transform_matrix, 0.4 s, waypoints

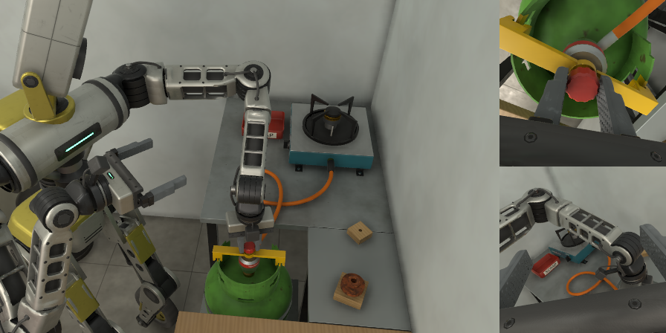R 327 30 430, 27 96 -7, 96 -28 -10, 110. L 433 178 82, 0 0 -100, 71 70 0, 30. Base. Camera 819 -405 1017, -41 61 -68, 83 56 1
right matrix: 0.118 0.955 0.272 0.327 0.038 -0.278 0.960 0.030 0.992 -0.103 -0.069 0.430; gripper: 0.110
left matrix: -0.700 0.714 -0.003 0.433 0.714 0.700 -0.001 0.178 0.001 -0.003 -1.000 0.082; gripper: 0.030
base: 0.000 0.000 0.000

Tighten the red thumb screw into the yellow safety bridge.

left matrix: -0.882 0.471 -0.002 0.433 0.471 0.882 -0.002 0.179 0.001 -0.003 -1.000 0.082; gripper: 0.042
